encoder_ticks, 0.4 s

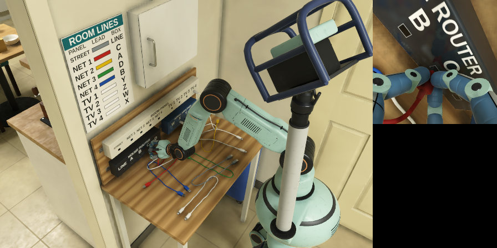R joints -15 50 109 23 -46 53, 642 109 78, 87 -5 -50, 19 -89 42, 6, tips 0 -15 146, 3 2 145, -12 7 145. Torso joints 301. Base. Camera -186 913 1200, 46 -61 -64, -80 -60 -1
1879,2620,3286,2308,1519,2651,6,0,-15,146,3,2,145,-12,7,145,301,0,0,2048

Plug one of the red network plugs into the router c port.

1881,2627,3270,2309,1527,2647,0,0,-4,141,-1,-1,142,-1,-3,137,301,0,0,2048
